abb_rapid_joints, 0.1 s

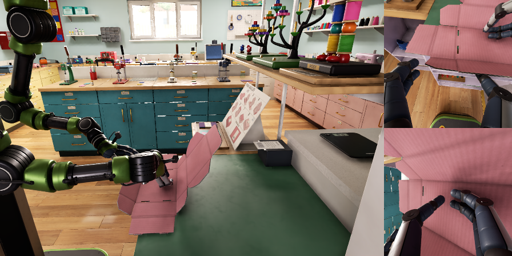R joints -8 9 81 71 -77 75, 565 17 25, 28 51 -82, 17 -86 -48, 10, tips 0 -15 146, 12 14 146, -12 10 145. L joints -12 -34 119 47 -38 58, 412 133 32, 79 6 -61, 5 -100 -4, 109, tips 0 63 146, 12 -63 146, -12 -63 146. Torso joints 629. Base. Camera 642 -751 514, 2 94 -35, 100 -3 -1
T_ROB_R: MoveAbsJ [-8.2,9.3,81.2,70.9,-76.5,75.1], vmax, fine, tool0;
T_ROB_R: g_MoveTo 9.6;
T_ROB_R: Set_thumb [0.0,-14.8,145.5];
T_ROB_R: Set_index [11.5,13.7,146.4];
T_ROB_R: Set_middle [-11.5,10.2,145.2];
T_ROB_L: MoveAbsJ [-11.7,-34.4,119.1,46.6,-38.5,58.3], vmax, fine, tool0;
T_ROB_L: g_MoveTo 108.8;
T_ROB_L: Set_thumb [0.0,63.2,145.8];
T_ROB_L: Set_index [11.5,-62.6,146.4];
T_ROB_L: Set_middle [-11.5,-62.8,146.5];
Set_torso [629.1];
Set_base [0.0,0.0,0.0];

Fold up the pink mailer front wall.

T_ROB_R: MoveAbsJ [-8.1,9.3,79.7,71.0,-76.2,73.6], vmax, fine, tool0;
T_ROB_R: g_MoveTo 31.3;
T_ROB_R: Set_thumb [0.0,-15.0,145.1];
T_ROB_R: Set_index [11.5,14.0,146.5];
T_ROB_R: Set_middle [-11.5,53.2,150.2];
T_ROB_L: MoveAbsJ [-10.0,-22.9,124.2,30.9,-63.0,84.5], vmax, fine, tool0;
T_ROB_L: g_MoveTo 109.8;
T_ROB_L: Set_thumb [0.0,64.1,145.5];
T_ROB_L: Set_index [11.5,-62.7,146.4];
T_ROB_L: Set_middle [-11.5,-62.9,146.4];
Set_base [0.0,-0.1,0.0];
